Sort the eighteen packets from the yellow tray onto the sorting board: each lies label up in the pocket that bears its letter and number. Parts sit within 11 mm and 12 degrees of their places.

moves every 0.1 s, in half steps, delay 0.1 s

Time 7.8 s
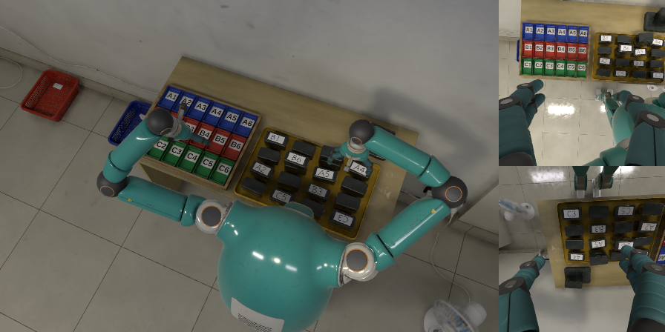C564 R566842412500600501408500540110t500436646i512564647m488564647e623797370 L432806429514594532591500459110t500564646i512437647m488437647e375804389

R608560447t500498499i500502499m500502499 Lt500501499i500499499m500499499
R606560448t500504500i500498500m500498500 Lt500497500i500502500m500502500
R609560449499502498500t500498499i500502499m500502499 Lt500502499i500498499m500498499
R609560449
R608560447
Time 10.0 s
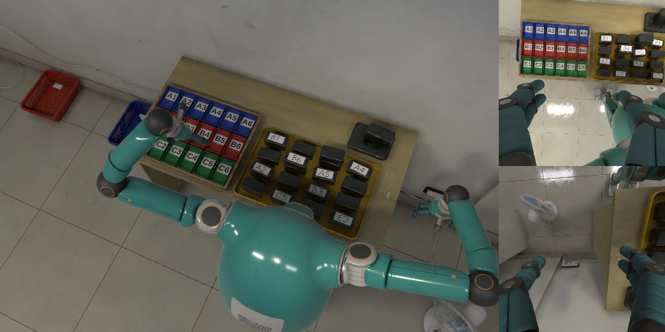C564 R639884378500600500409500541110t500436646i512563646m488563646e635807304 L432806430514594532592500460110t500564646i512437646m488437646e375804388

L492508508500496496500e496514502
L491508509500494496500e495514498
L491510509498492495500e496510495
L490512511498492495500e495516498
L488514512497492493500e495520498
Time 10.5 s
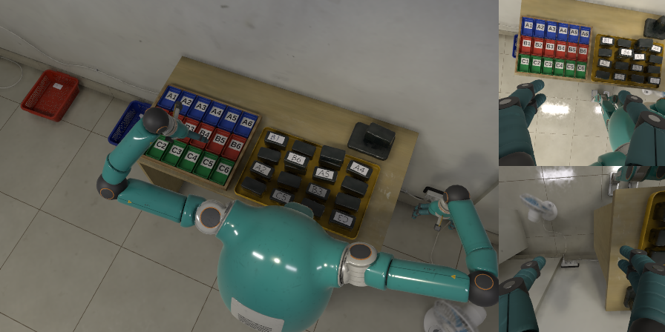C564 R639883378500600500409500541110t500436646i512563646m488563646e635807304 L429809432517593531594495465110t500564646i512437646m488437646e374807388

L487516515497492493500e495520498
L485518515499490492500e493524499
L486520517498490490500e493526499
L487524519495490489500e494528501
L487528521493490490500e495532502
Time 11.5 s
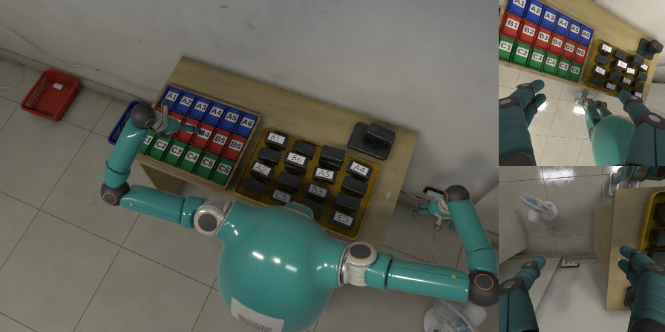C564 R639883378500600500409500541110t500436646i512563646m488563646e635807304 L422823442530592526595473484110t500564646i512437646m488437646e371823389

L503546531492492486500e504544518
L508548532490494487500e504546520
L512550532490496487500e508550527
Re498498501 L520552535489498485500e511550530
L527554536487498486500e513550529
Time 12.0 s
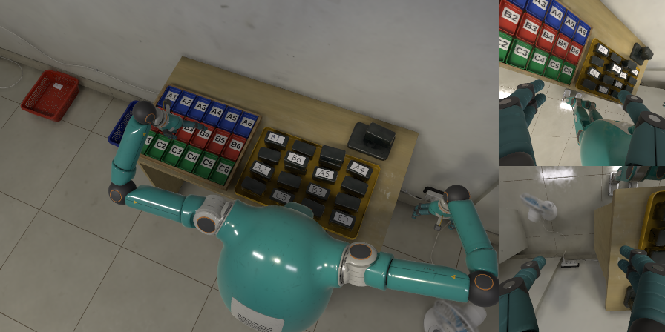C564 R639883378500600500409500541110t500436646i512563646m488563646e635807304 L425836451541589520591460493110t500564646i512437646m488437646e372836394

L534554533488500488500e518546536
L543554533489502490500e522548540
L551550532489504490500e526542543
L558554531487506490500e528540544
L566552530488508492500e535540548
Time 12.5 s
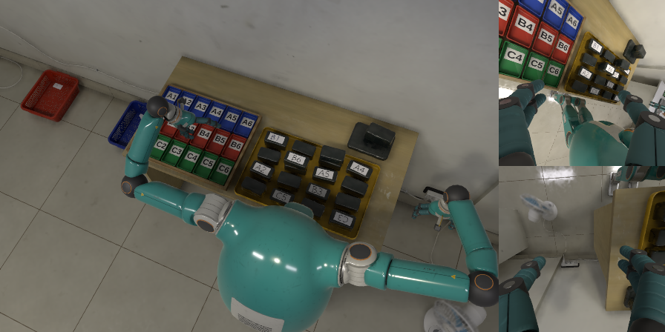C564 R639883378500600500409500541110t500436646i512563646m488563646e635807304 L436851460551586508586449497110t500564646i512437646m488437646e377848405

L573546527490508493500e538534551
L578544522489510496500e541532552
L581544519490512498500e546528554
L586540516491512500500e548522553
L587538509492512501500e549518551
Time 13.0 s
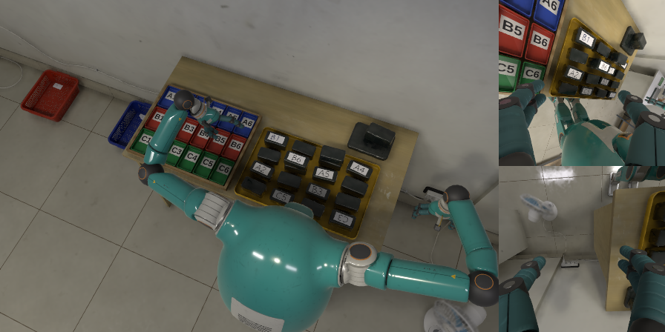C564 R639883378500600500409500541110t500436646i512563646m488563646e635807304 L458864466554584494584446494110t500564646i512437646m488437646e388857419

L589538504493512503500e551514550
L590534499494512505500
L589534498494512507500
L584534493497512508500e555500545
L583532489499512512500e554494542
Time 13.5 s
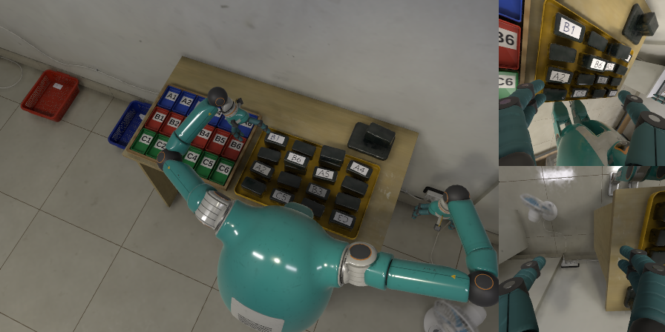C564 R639883378500600500409500541110t500436646i512563646m488563646e635807304 L482875467548586482585449487110t500564646i512437646m488437646e403860434

L578530487501512513500e555490539
L572528485501512513500e553488535
L566528481501510513500e552486534
L562526481506510513500e551482532
L557524481508512514500e551480530
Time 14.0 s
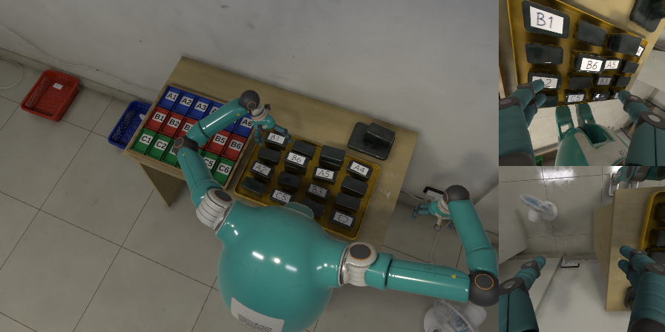C564 R639884378500600500409500541110t500436646i512563646m488563646e635807304 L502883463535591478589461477110t500564646i512437646m488437646e419857444

L552522483508510514500e549478526
L545522484508508514500e547476523
L538520487508508514500e544474520
L532518488510510513500e541474519
L528516490510508513500e540474515
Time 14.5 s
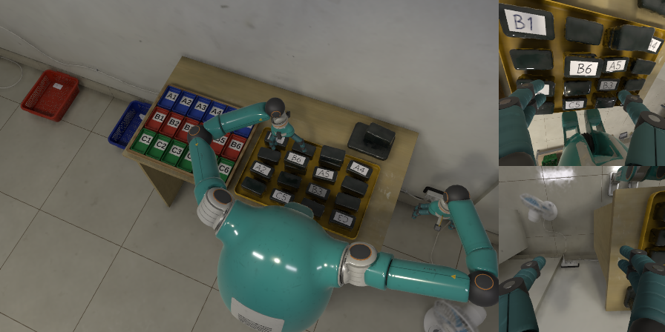C564 R639883378500600500409500541110t500436646i512563646m488563646e635807304 L515889459520597483591476466110t500564646i512437646m488437646e432851452

L525516491510506513500e536476512
L522514495511506510500e534476511
L517514494509506511500e530478508
L514510496509506509500e527478507
L511508500510504509500e522478505
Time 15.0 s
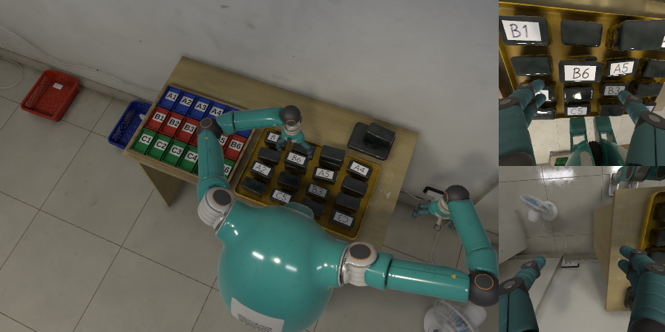C564 R639883378500600500409500541110t500436646i512563646m488563646e635807304 L521893457507599492590490458110t500564646i512437646m488437646e442845455

L508510499508504508500e519484504
L507504501507504506500e517484503
L504506500507502506500
L504506500506502504500
Le507490501
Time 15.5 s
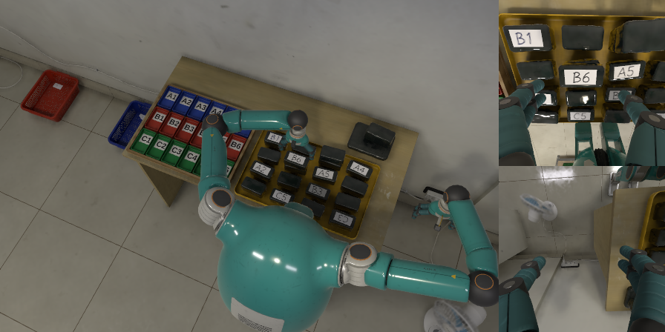C564 R639884378500600500409500541110t500436646i512563646m488563646e635807304 L523895457501600499589499455110t500564646i512437646m488437646e448840456

L501502502501500502500
hold
hold
hold
L501512502502496499500
L502528504502492499500
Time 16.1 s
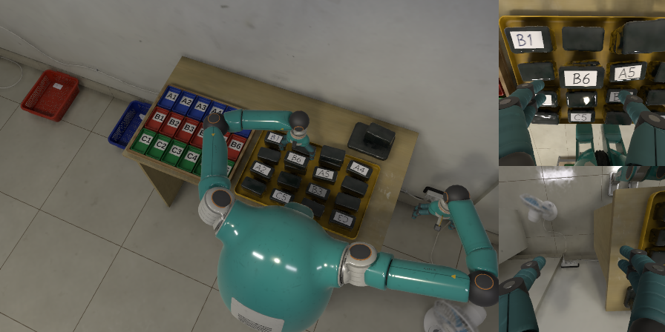C564 R639884378500600500409500541110t500436646i512563646m488563646e635807304 L523896457500600500589500455110t500564646i512437646m488437646e449839456

L502550504500494500500
L501568502500496500500
L501568502
L500556500
L502532499
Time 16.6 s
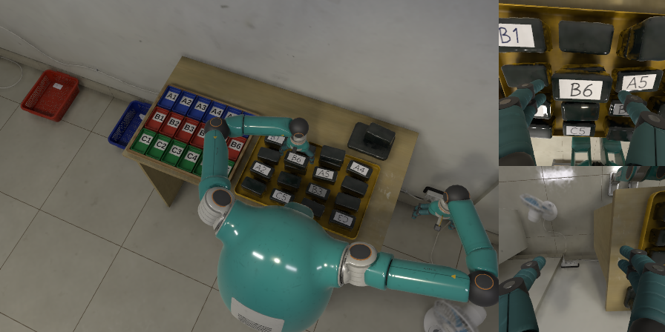C564 R639884378500600500409500541110t500436646i512563646m488563646e635807304 L523910458500600500591500459110t500564646i512437646m488437646e449846455

L502514499
hold
L498502501
hold
hold
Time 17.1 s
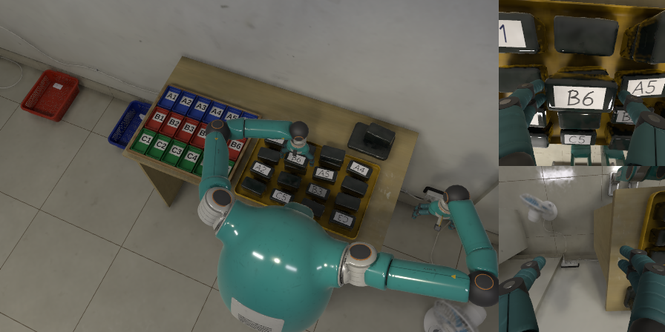C564 R639883378500600500409500541110t500436646i512563646m488563646e635807304 L523914458500600501591500459110t500564646i512437646m488437646e449848455

hold
Lt500491500i500509500m500509500
L500502500t500487500i500513500m500513500
Li500512500m500512500
Lt500498500i500501500m500501500
Lt500498501i500503501m500503501
Lt500492501i500507501m500507501
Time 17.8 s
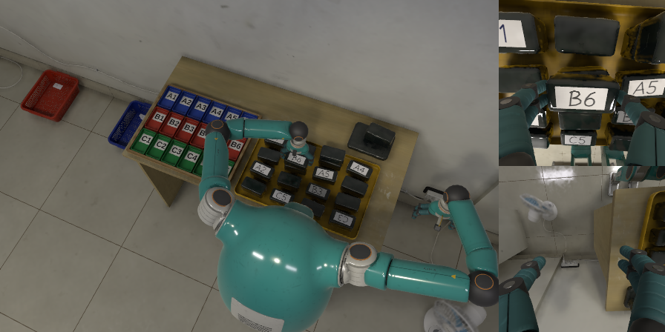C564 R639883378500600500409500541110t500436646i512563646m488563646e635807304 L523915458500600501591500459097t500558645i512444646m488444646e449849455

Lt500488501i500511501m500511501
L500498500t500488501i500510501
L500482500t500485501i500513501m500513501
L498460501500498500500
L489434505500492500500i500512500
L474420510500482500500
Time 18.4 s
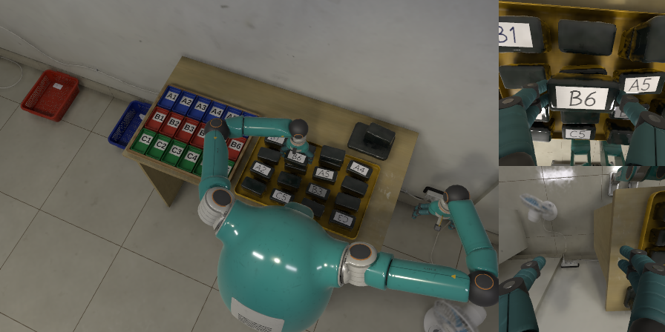C564 R639883378500600500409500541110t500436646i512563646m488563646e635807304 L523909458500600501592500460095t500558646i512446647m488446647e449846455

L448444517498466501500
L427480522498452501500
L409506527498440501500
L401516533500432500500
L396524533500430500500
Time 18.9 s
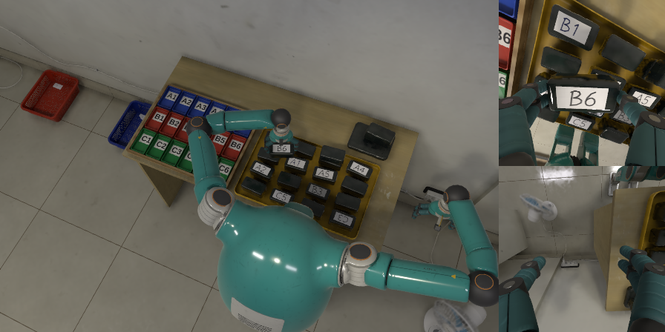C564 R639884378500600500409500541110t500436646i512563646m488563646e635807304 L504900464500600500600500502095t500558646i512446647m488446647e433840454

L396524533498430501500
L396524533498430501500
L397522535500430500500
L397522535500432500500
L401522533500434500500e444474462
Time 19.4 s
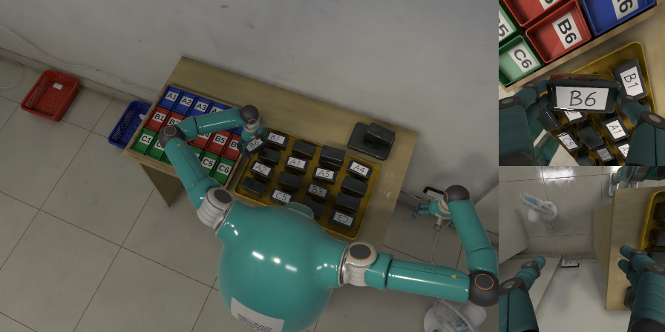C564 R639883378500600500409500541110t500436646i512563646m488563646e635807304 L475906473500600500577500564095t500558646i512446647m488446647e410837444

L414520528498442501500
L433516521498454501500
L458510514500470500500
L477504508502484499500
hold
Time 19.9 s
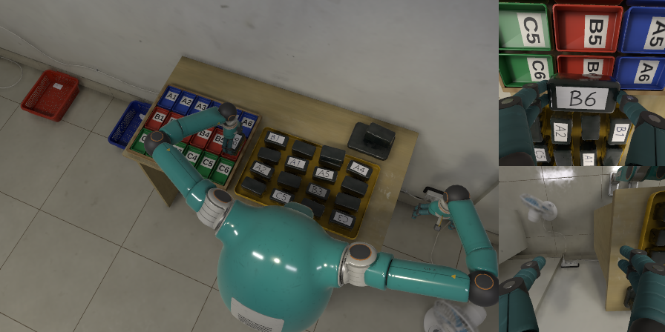C564 R639884378500600500409500541110t500436646i512563646m488563646e635807304 L456911479501600500543500590095t500558646i512446647m488446647e399833436

L498500501
hold
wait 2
L499514507498500501500
L495530513
L495540513
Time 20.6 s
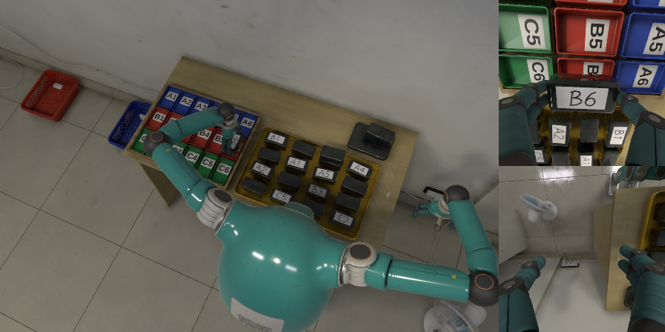C564 R639883378500600500409500541110t500436646i512563646m488563646e635807304 L455912480500600500541500591095t500558646i512446647m488446647e399833436

L495538509
L497526503
L499510503
L500502500
hold
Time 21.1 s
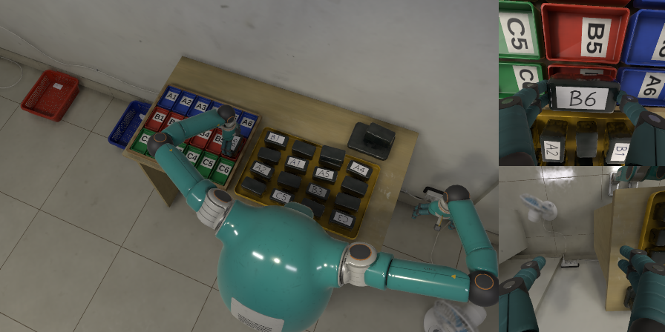C564 R639883378500600500409500541110t500436646i512563646m488563646e635807304 L454920482500600500542500591095t500558646i512446647m488446647e400837437

L500500500
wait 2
L500504500
L500508500
L500512500
L502512499
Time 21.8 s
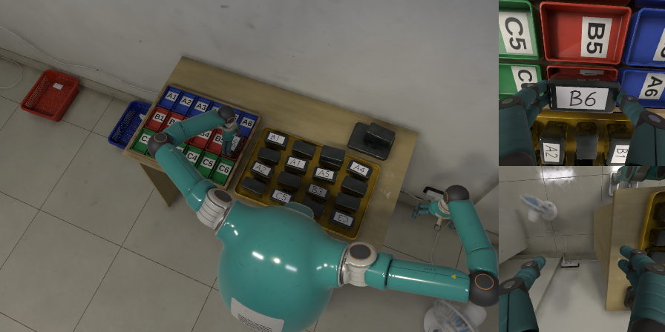C564 R639883378500600500409500541110t500436646i512563646m488563646e635807304 L454921482500600500542500591095t500558646i512446647m488446647e400838437

L502510499
L500510500
L500510500
L500510500
L500498500
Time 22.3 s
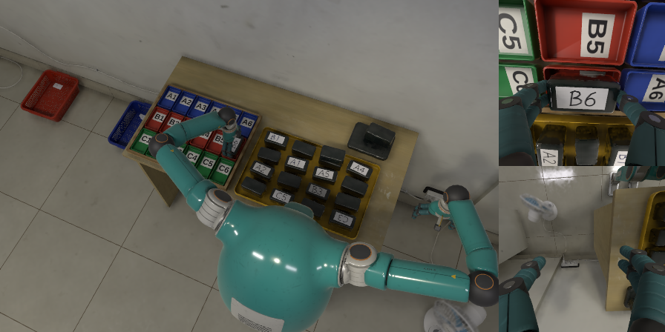C564 R639883378500600500409500541110t500436646i512563646m488563646e635807304 L454924482500600500542500591095t500558646i512446646m488446647e401840437

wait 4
L500500500
Lt500492501i500506501m500506501
L500498500t500501500i500500501m500500501
Lt500502500i500499500m500499500
Lt500503500i500498500m500498500
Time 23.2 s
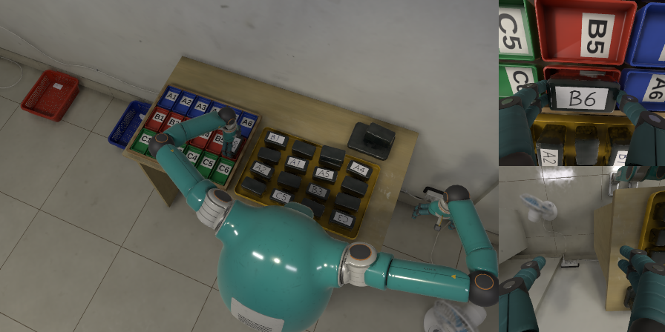C564 R639883378500600500409500541110t500436646i512563646m488563646e635807304 L454924482500600500542500591098t500559646i512445647m488445647e401839437

L500488500t500503500i500496500m500496500
L501470497500502500500t500506500i500492500m500493500
L511458491500508500500t500504500
L529456481500516500500t500502500
L554466465501528502500
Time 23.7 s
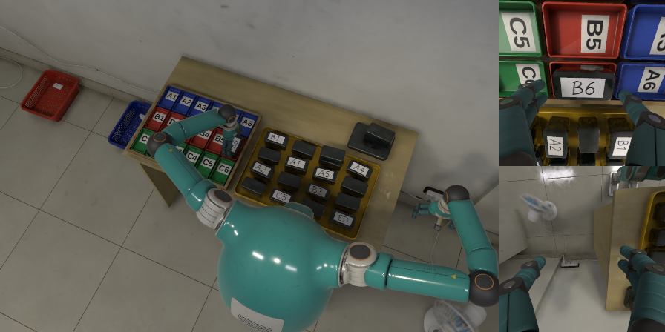C564 R639883378500600500409500541110t500436646i512563646m488563646e635807304 L456917481500600500546500589111t500565646i512437647m488438647e400837437

L580482449501540502500m500499499
L599494436500550500500
L607498430500554500500
L612498428500556500500m500499500
L612498428500558500500
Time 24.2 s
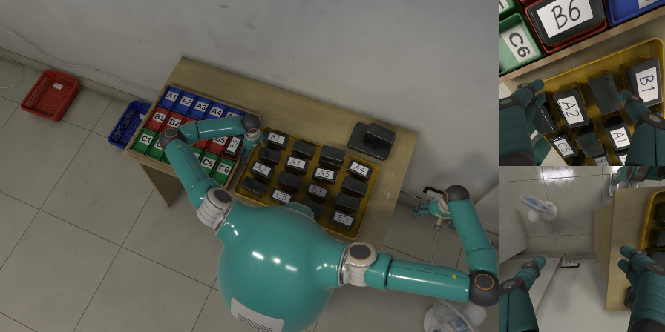C564 R639883378500600500409500541110t500436646i512563646m488563646e635807304 L482913465500600500579500562111t500565646i512437647m488437646e409841443

L612498428500558500500e594526539
L612498428500558500500
L612498428500558500500
L612498428500556500500
L613500430500556500500
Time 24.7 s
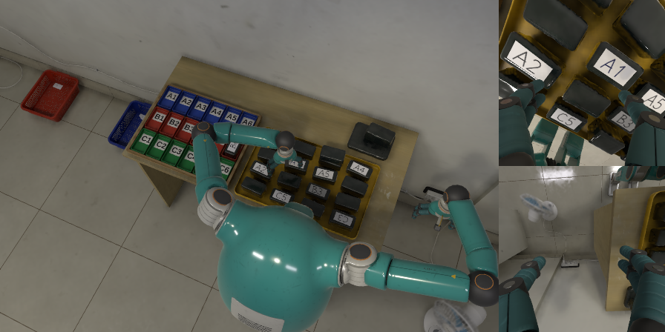C564 R639883378500600500409500541110t500436646i512563646m488563646e635807304 L513913445499600501599501511112t500565646i512437647m488436647e437849453

L613498430499556498500
L602498435499552498500
L583498445500544500500
L562500462500532500500
L536500477499518498500
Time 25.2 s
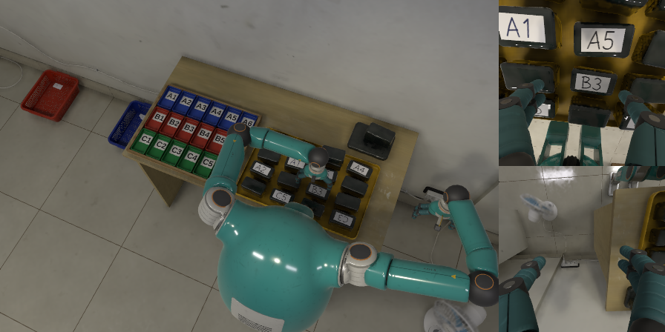C564 R639883378500600500409500541110t500436646i512563646m488563646e635807304 L541912428499600500593501464112t500565646i512437647m488436647e469852452

L515500489
hold
L500500500
hold
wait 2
L503512503500502500500
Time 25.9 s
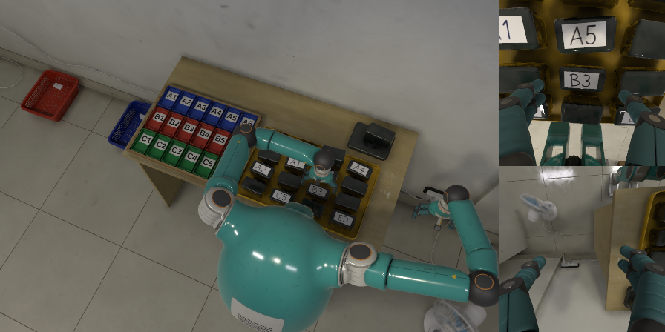C564 R639884378500600500409500541110t500436646i512563646m488563646e635807304 L544912426500600500591500459112t500565646i512437647m488436647e474852451

L506528504500504500500
L505550502
L503564503
L500558500
L502540499
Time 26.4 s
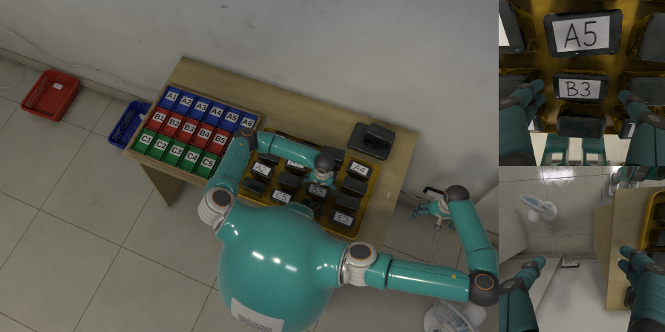C564 R639884378500600500409500541110t500436646i512563646m488563646e635807304 L545922427499600500591501458112t500565646i512437647m488436647e475857449

L500520500
hold
hold
L500500500
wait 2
L500502500t500491500i500508500m500508500
Lt500488500i500511500m500512500
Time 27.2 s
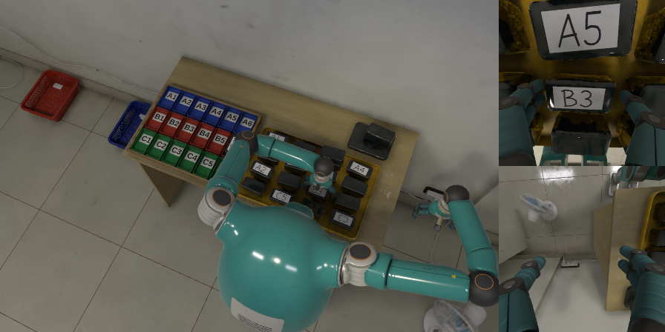C564 R639883378500600500409500541110t500436646i512563646m488563646e635807304 L545928427500600500591500458111t500565646i512437647m488436647e475859448

L500502500t500489500i500511500m500512500
Lt500493500i500511500m500512500
Lt500505500i500501500m500501500
Lt500498502i500504501m500504501
Lt500491502i500506501m500506501
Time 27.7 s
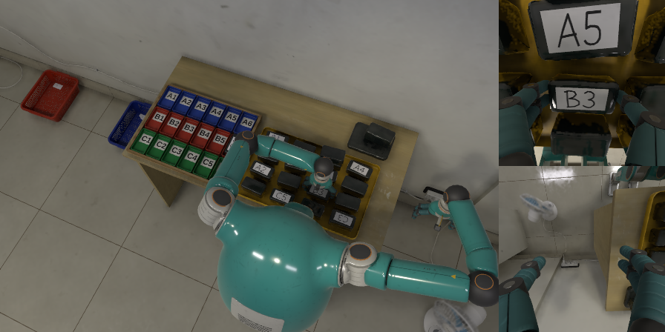C564 R639883378500600500409500541110t500436646i512563646m488563646e635807304 L545928427500600500591500458095t500559646i512447647m488447646e475860448

L498498501t500487502i500509501m500507501
L497482499t500485500i500512500m500511500
L498458501i500513500
L490426507500498500500m500512500
L473406514500492500500
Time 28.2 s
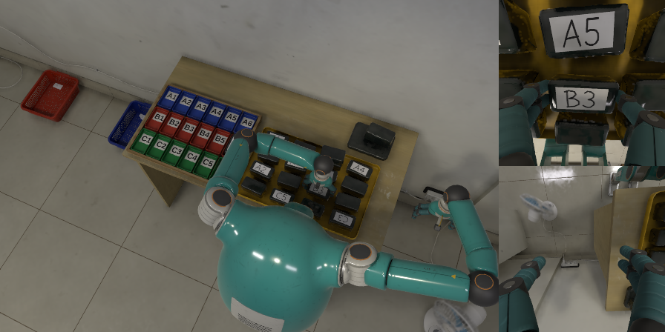C564 R639883378500600500409500541110t500436646i512563646m488563646e635807304 L545922427500600500591500458091t500556646i512448647m488448647e475857449

L448418530500484500500i500512500m500511500
L423448543500476500500
L402478555500468500500
L388496563498464501500
L384504565498464501500
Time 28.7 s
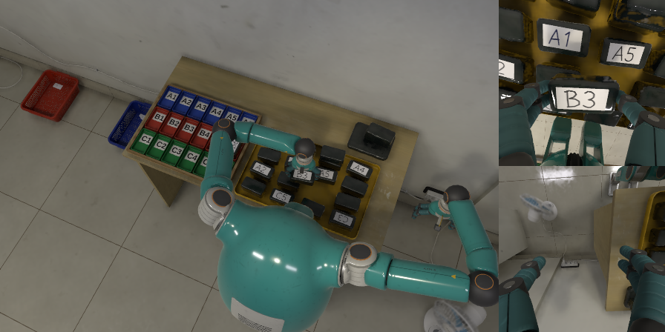C564 R639884378500600500409500541110t500436646i512563646m488563646e635807304 L525906438501600501598500478091t500556646i512448647m488448647e456847455

L384504565500464500500
L384504565500462500500
L385504567498462501500
L385506567499464503500
L385506567501464502500e408458456
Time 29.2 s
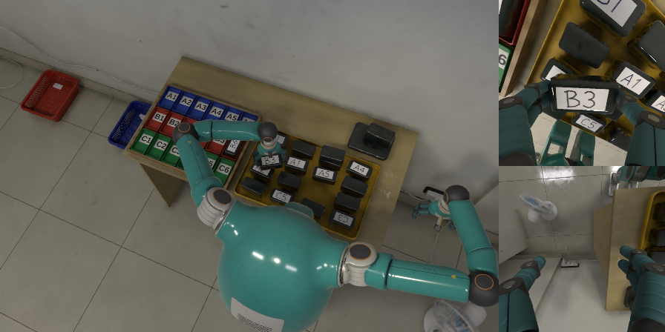C564 R639883378500600500409500541110t500436646i512563646m488563646e635807304 L492907456500600500599500514091t500556646i512448647m488448647e421842449

L383504567500462500500
L384504565500462500500
L386506564500464500500
L385504567500464500500
L386504568500462500500
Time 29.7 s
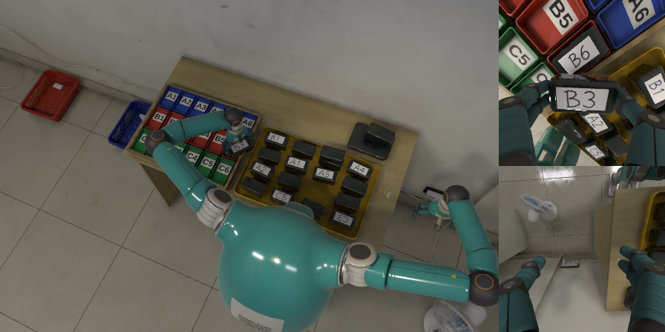C564 R639884378500600500409500541110t500436646i512563646m488563646e635807304 L459909474500600500588500547091t500556646i512448647m488448647e400832437

L384504569501462502500
L385504567501464502500
L383504567500464500500
L383504567500464500500
L386504568503464501500
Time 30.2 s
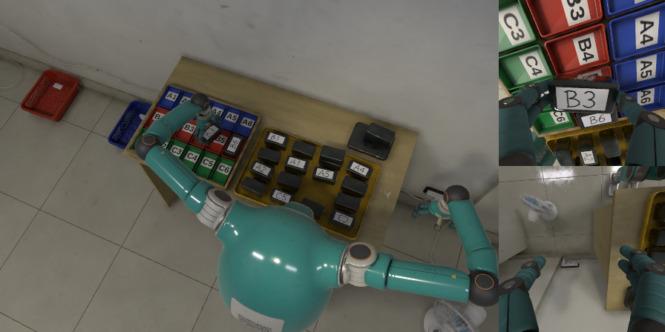C564 R639883378500600500409500541110t500436646i512563646m488563646e635807304 L426910492500600500566500575091t500556646i512448647m488448647e393828430

L394506562503466501500e511516515
L410504553501470502500e518518520
L435502540501478502500e517520519
L459500525500488500500e514512511
L481500511500494500500
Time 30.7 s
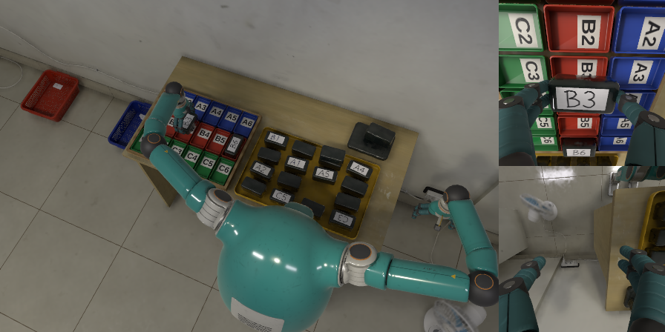C564 R639883378500600500409500541110t500436646i512563646m488563646e635807304 L402911506500600500544500590091t500556646i512448647m488448647e396832434

hold
L500500500
hold
hold
hold
L496514495
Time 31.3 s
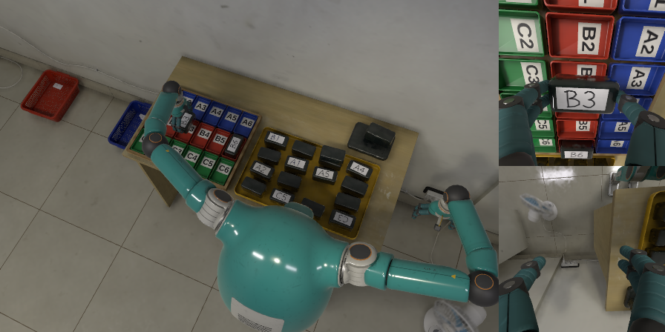C564 R639883378500600500409500541110t500436646i512563646m488563646e635807304 L401911507500600500542500591091t500556646i512448647m488448647e397833435

L490530491
L492550492
L497560497
L499548498
L500526500
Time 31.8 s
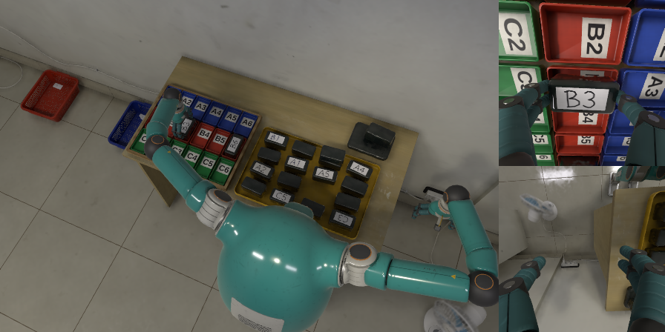C564 R639884378500600500409500541110t500436646i512563646m488563646e635807304 L399922505500600500542500591091t500556646i512448647m488448647e398838435

L500512500
hold
L499502498
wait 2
Lt500493500i500505500m500505500
L500500500t500499500i500499500m500499500
Lt500501500i500498500m500498500
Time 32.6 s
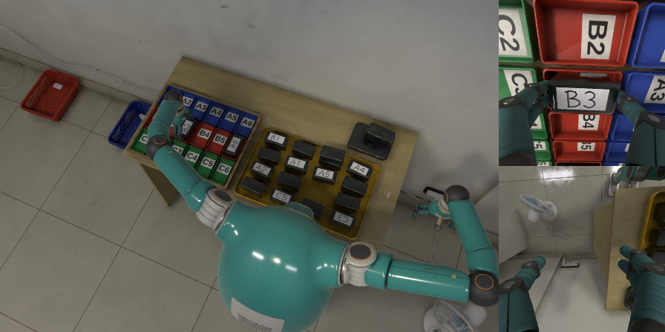C564 R639884378500600500409500541110t500436646i512563646m488563646e635807304 L399924505500600500542500591091t500557646i512449647m488449647e398840435

L500496500t500502500i500497500m500497500
L499480498t500503500i500495500m500495500
L505462496t500506500i500490500m500489500
L524452489502506499500t500506500i500489500m500489500
L546456481500512500500t500503500i500492500m500493500
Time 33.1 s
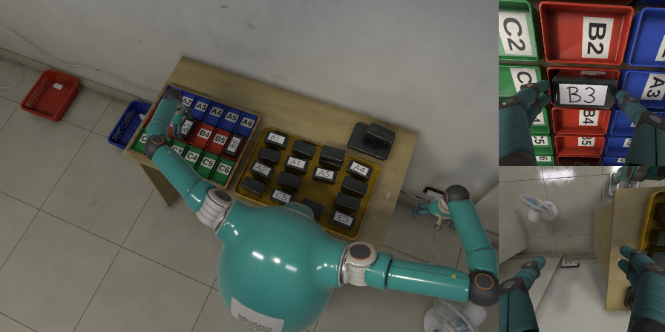C564 R639883378500600500409500541110t500436646i512563646m488563646e635807304 L399920505500600500542500591101t500562646i512444647m488444647e397837434

L574472469500520500500
L600490460500528500500i500499500
L617498452499532498500
L622498450499534498500
L623498447500534500500
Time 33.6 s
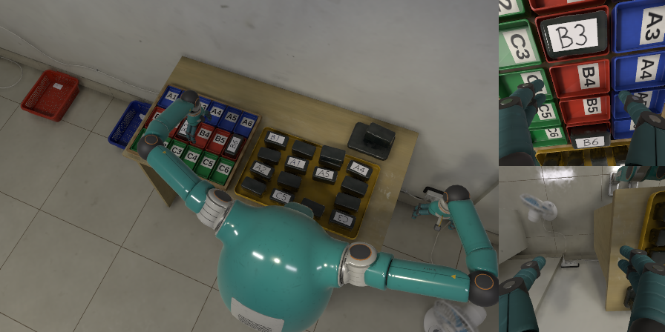C564 R639884378500600500409500541110t500436646i512563646m488563646e635807304 L422914496500600501560500580111t500565645i512436647m488437647e394830432

L626496448500534500500
L626496448497534499500
L624498449497534499500
L624500449500534500500e550522539
L624498449500534500500
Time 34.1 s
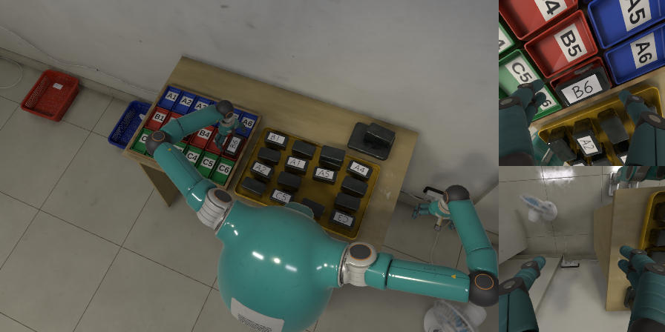C564 R639883378500600500409500541110t500436646i512563646m488563646e635807304 L457913482500600500583500556112t500565645i512436647m488437647e401835438

L622496450500534500500
L622500450500534500500
L624498449500534500500
L624498449499534498500
L625498451499534498500
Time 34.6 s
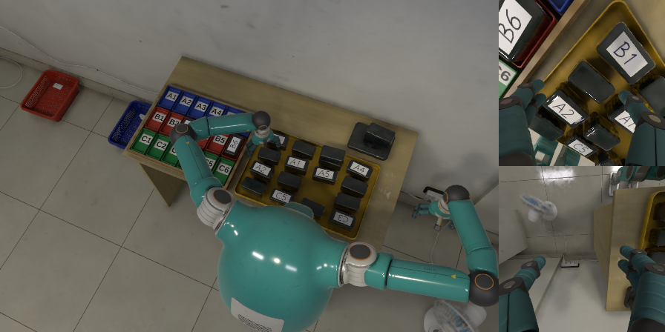C564 R639884378500600500409500541110t500436646i512563646m488563646e635807304 L492913469500600500597500526111t500565645i512436647m488437647e421843449

L624498449500536500500
L622498450500534500500
L625498451500534500500
L623498452500534500500
L619498452501532497500
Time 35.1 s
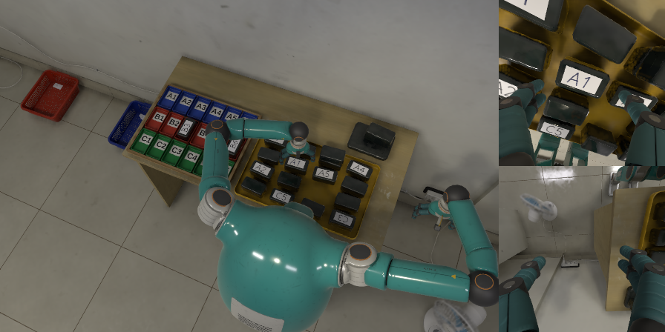C564 R639883378500600500409500541110t500436646i512563646m488563646e635807304 L527913455500600500600500493111t500565645i512436647m488437647e453849455

L602500459501528497500
L580498469500522500500
L550498480500514500500
L526500489
L509502496501502497500
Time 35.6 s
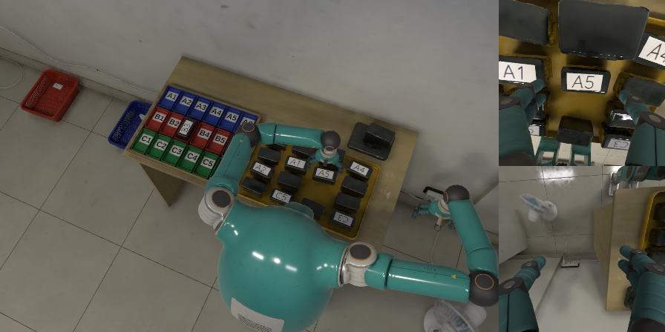C564 R639884378500600500409500541110t500436646i512563646m488563646e635807304 L552912445499600500595501470112t500565645i512436647m488437647e478849451

hold
L498500501500500500500
hold
hold
L499512503
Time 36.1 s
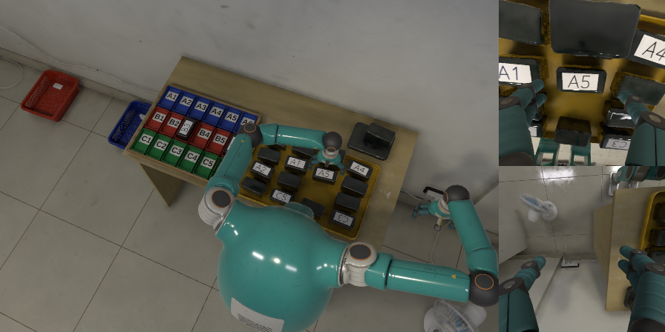C564 R639883378500600500409500541110t500436646i512563646m488563646e635807304 L553912445500600500595500469112t500565645i512436647m488437647e479849450

L501526506500502500500
L500548504
L501560502
L500552500
L500534500
